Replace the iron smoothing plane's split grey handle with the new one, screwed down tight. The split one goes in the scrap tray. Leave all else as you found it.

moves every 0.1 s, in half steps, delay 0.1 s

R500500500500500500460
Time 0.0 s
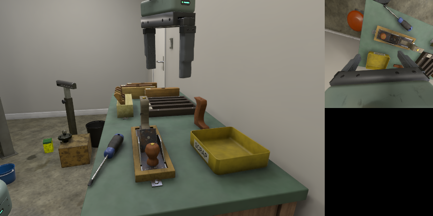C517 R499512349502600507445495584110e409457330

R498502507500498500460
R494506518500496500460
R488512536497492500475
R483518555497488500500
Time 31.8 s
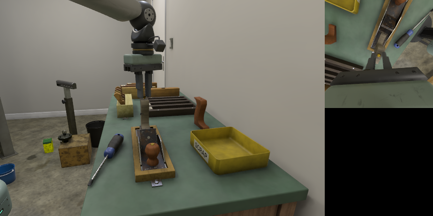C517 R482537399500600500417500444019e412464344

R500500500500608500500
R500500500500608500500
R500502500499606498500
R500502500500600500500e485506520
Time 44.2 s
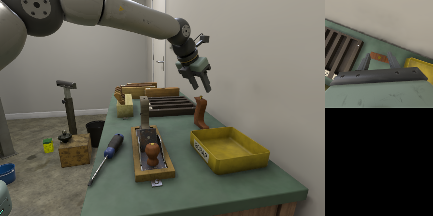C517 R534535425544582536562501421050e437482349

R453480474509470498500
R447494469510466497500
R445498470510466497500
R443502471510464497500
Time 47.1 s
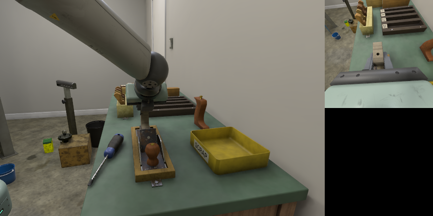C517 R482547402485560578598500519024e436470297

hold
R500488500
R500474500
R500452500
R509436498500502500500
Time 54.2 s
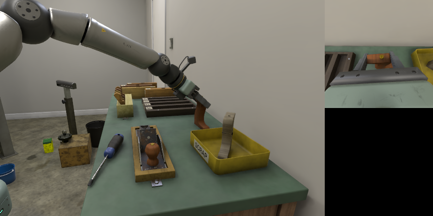C517 R537551427573564522529500404062e420486370

R500500500500500500490
R500500500500500500490
hold
hold
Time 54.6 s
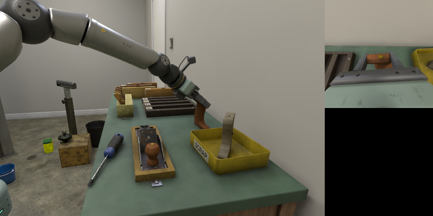C517 R537551427573564522529500404062e420486370

hold
hold
R500488500
R500474500
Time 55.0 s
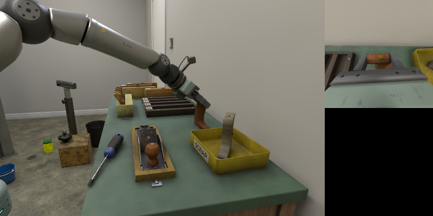C517 R537551427573564522529500404062e420486370

R500454500
R500436500
R495416497
R484412493500502500500
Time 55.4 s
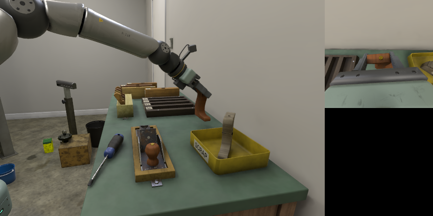C517 R537539427573564522529500404062e420483367

R458434480501502502500
R431464465500504503500
R418484455500506503500
R414500456500506503500
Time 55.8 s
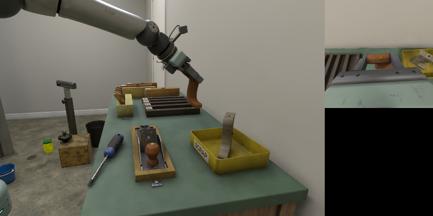C517 R525527421573565520526500404062e411473361

R414506454
R413506452500506503500
R413506452500506503500
R414508456500506503500
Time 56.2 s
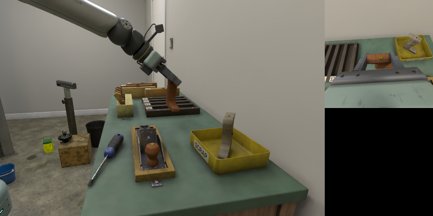C517 R506528411573566518523501403062e394463353

R417510457500506503500
R426514459
R450528473498504501500
R474544487
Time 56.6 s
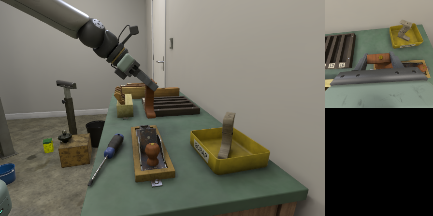C517 R489530402572567516520502402062e381456343

R492544496
R497532497
R500518500
R500508500
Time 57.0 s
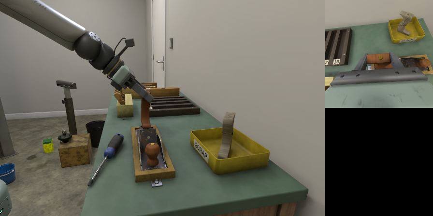C517 R487539401572567515519501402062e378458347

hold
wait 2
R500504500
R500508500
R500508500
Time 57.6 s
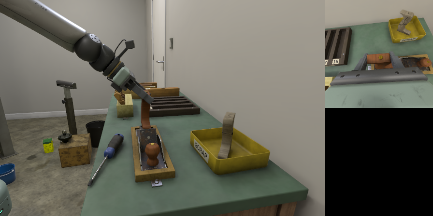C517 R487540401572567515519501402062e378459348

R500508500
R500508500
R500506500
R500504500
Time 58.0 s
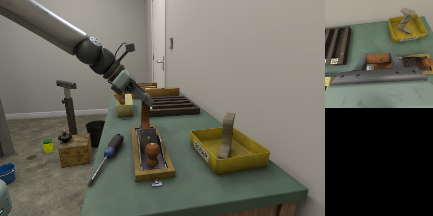C517 R487542401572567515519501402062e378459349

R498504501
hold
R496502501
R496504501
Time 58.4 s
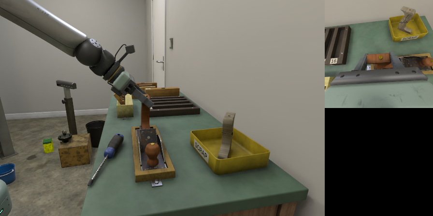C517 R487543401572567515519501402062e377460350

R500504500
R505504496
R506502495
R503504497
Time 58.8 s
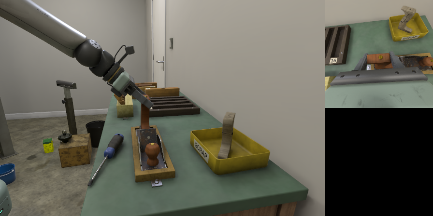C517 R487543401572567514519501402062e377460351

R497504500499498496500
R494504502498498494500
R493504503498500494500
R494502502
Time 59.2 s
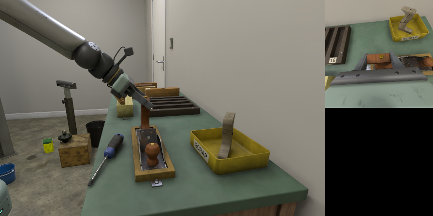C517 R487544401574566515520500402062e375461353

hold
R500502500500500500500
hold
hold
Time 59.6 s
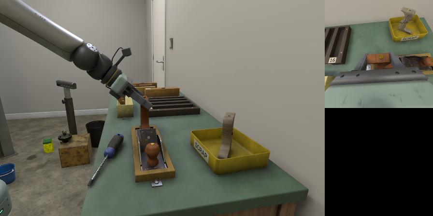C517 R486544401575564515519500402062e373462354

R500502500500500500522
hold
hold
hold
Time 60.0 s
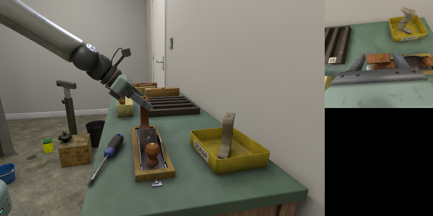C517 R486544401575564515519500402084e373462355

hold
R498498501499498506500
R500496500496498511500
R502492496494496518500
R499490498492492525500
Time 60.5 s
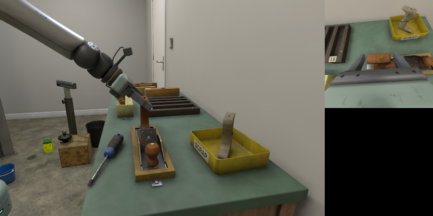C517 R486544401572567514520499402084e376460351

R499482496491490530500
R496482498489490534500
R495482497489490534500
R495482497489490534500
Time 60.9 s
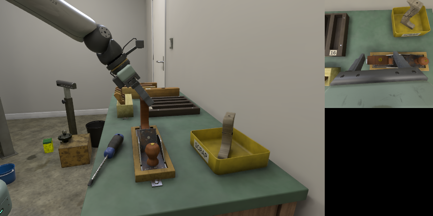C517 R485541401555583513527497404084e389456340

R495482497489490534500
R496484498489488534500
R495492497488488536500
R493498495489490534460
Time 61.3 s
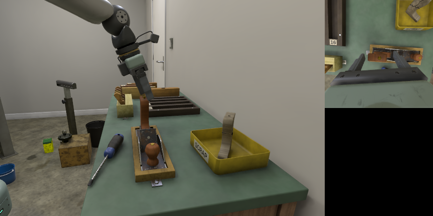C517 R484537400530595509536497407084e397458341

R493504498489492532460
R493506498490492529460
R496508498493494521479
R497504497496496511500
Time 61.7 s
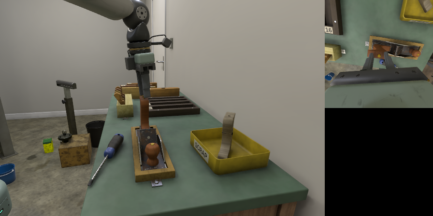C517 R483537399506600502543499410029e406463347

R497500500497498505500
hold
hold
hold
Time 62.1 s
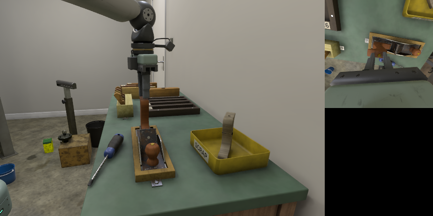C517 R482537399500600500544500410023e409464349

R502500499500500500477
hold
hold
hold
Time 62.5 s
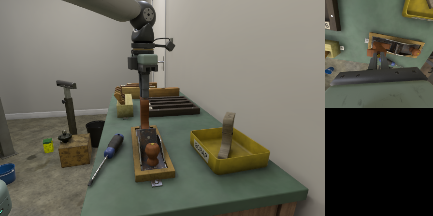C517 R482537399500600500544500410009e409464349

R500500500500522500500
R500500500500562500500e487504513
R500500500500588500500
R500500500500596500500
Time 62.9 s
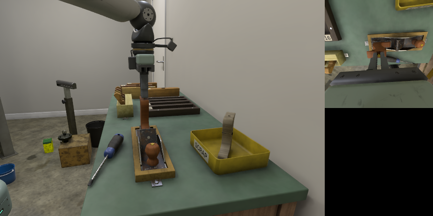C517 R482537399500600500514500401009e408465350

R500500500500596500500
R500500500500596500500
R500500500499596498500
R500500500499596498500
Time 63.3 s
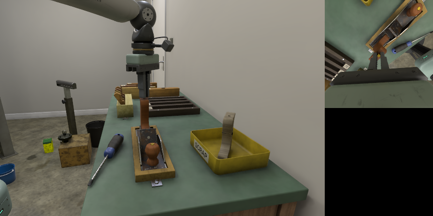C517 R482537399500600500443500418009e406466353

R500500500500596500500e485508523
R500500500500596500500
R500500500499596498500
R500500500500596500500
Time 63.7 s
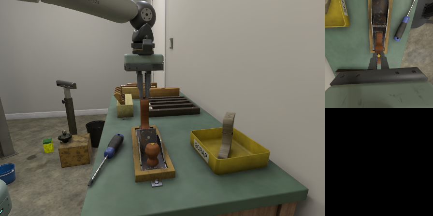C517 R482537399500600500402500478009e403467358

R501500502500596500500
R501500502499596498500
R500500500499596498500e486516527
R500500500500596500500
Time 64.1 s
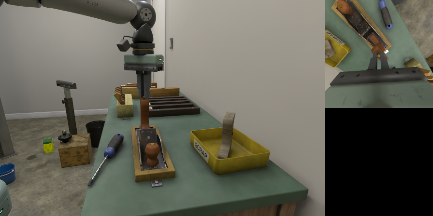C517 R482537399500600500414500550009e400470362

R501500502500574500500
R501500502499534498500
hold
hold
